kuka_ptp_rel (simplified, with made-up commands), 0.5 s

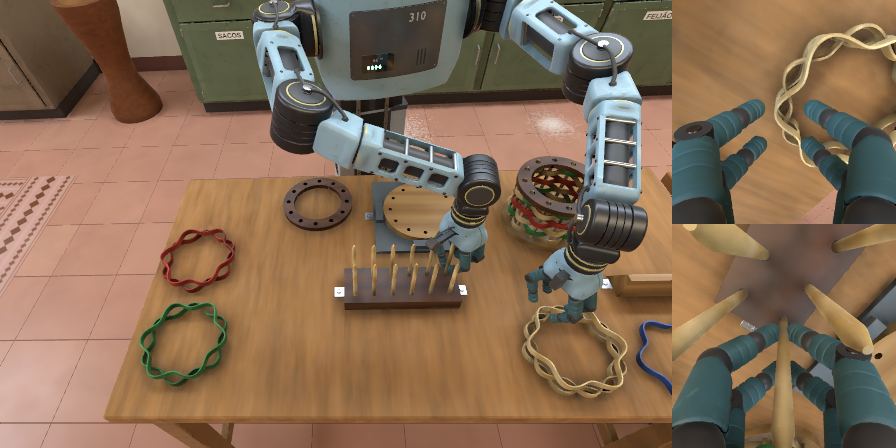R joints 88 5 -107 75 -87 73 47, 476 34 66, 0 0 -100, -92 -39 0, 3, tips 19 -10 131, 19 9 132, -19 6 130, -19 -6 130. L joints 88 17 -107 48 -79 75 48, 612 165 77, 0 0 -100, 95 32 0, 31, tips 19 24 131, 19 -23 131, -19 -23 131, -19 23 131. Torso joints 723. Base. Camera 894 -263 742, -64 9 -76, 20 98 -5

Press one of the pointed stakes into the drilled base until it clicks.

R: PTP_REL {A1 9.26, A2 5.09, A3 6.17, A4 10.35, A5 5.99, A6 8.35, A7 7.82}
R: GRIP(0.0)
L: GRIP(31.3)
